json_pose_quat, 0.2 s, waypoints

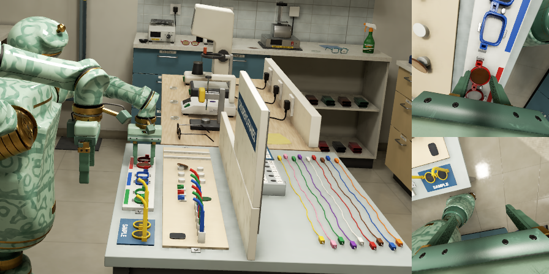R 286 -379 227, 0 0 -100, 0 -100 0, 110. L 404 309 24, 0 0 -100, -100 0 0, 44. Base. Camera 437 -1874 751, 7 96 -28, 100 -6 6
{"right": {"position": [0.286, -0.379, 0.227], "rotation": [0.000, 1.000, 0.001, 0.000], "gripper": 0.110}, "left": {"position": [0.404, 0.309, 0.024], "rotation": [0.001, 0.707, -0.707, 0.002], "gripper": 0.044}, "base": [0.000, 0.000, 0.000]}

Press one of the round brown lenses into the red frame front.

{"left": {"position": [0.405, 0.309, 0.028], "gripper": 0.010}}
